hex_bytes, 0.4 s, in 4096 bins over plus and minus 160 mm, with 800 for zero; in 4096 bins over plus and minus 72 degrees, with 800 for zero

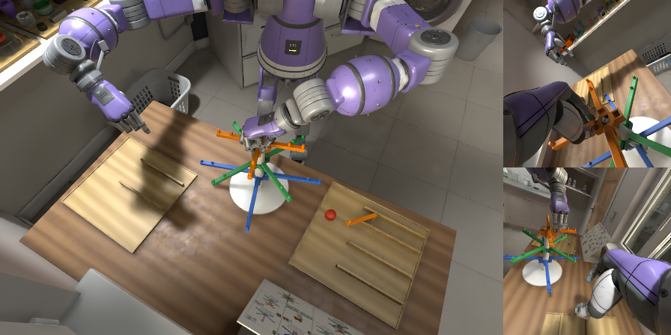R -303 602 497, 25 97 7, 63 -10 -77, 29, tips 15 16 125, 15 77 125, 6 43 74, -10 40 66. L 8 630 436, -8 99 -10, 98 6 -17, 7, tips 15 -34 124, 24 -55 125, 7 -57 125, -10 -43 56. Base. Camera 918, -1 86 51, 100 1 0

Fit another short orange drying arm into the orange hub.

800800800800800800B378008008008008008008008008008008008007FD8088227F382E7FDFFF800800800800800800800800800800800800800800800
